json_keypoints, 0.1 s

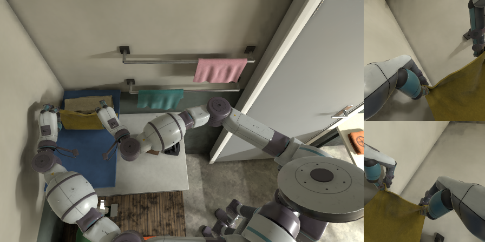R 901 235 1361, 83 -22 -51, 49 -14 86, 0, tips 20 46 154, 33 60 154, 6 62 155. L 1032 373 1359, 70 -49 -51, -42 30 -86, 0, tips 20 -43 154, 27 -63 155, 6 -61 153. Base. Camera 329 433 2227, 27 -41 -87, -75 -66 8
{"right": {"points": [800.9, 261.8, 1421.3, 896.0, 236.3, 1351.9, 905.8, 233.5, 1369.2], "thumb": [20.4, 45.6, 154.0], "index": [33.2, 59.9, 154.2], "middle": [5.8, 62.4, 155.1]}, "left": {"points": [948.2, 432.4, 1420.3, 1028.2, 376.3, 1350.0, 1036.6, 370.4, 1367.2], "thumb": [20.3, -43.4, 153.9], "index": [26.9, -63.3, 154.9], "middle": [5.6, -60.5, 153.3]}, "base": [0.0, 0.0, 0.000]}

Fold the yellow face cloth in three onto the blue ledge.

{"right": {"points": [810.5, 253.4, 1414.3, 904.0, 228.2, 1342.7, 914.1, 225.3, 1359.7], "thumb": [25.0, 76.4, 141.4], "index": [28.2, 43.1, 146.5], "middle": [6.3, 52.4, 149.7]}, "left": {"points": [957.5, 424.2, 1412.9, 1036.3, 368.9, 1340.5, 1045.0, 362.8, 1357.4], "thumb": [24.2, -73.9, 141.8], "index": [28.8, -42.7, 146.2], "middle": [6.8, -53.8, 150.2]}, "base": [-0.2, -0.1, 0.000]}
